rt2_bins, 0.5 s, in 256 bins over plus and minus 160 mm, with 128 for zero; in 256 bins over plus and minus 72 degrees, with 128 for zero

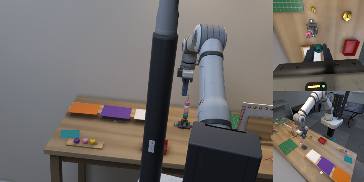R 693 158 1004, 1 0 -100, -98 -19 -1, 24. Camera -706 45 1588, 89 22 -40, 27 -96 7

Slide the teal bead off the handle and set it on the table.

0 98 143 50 128 128 128 255
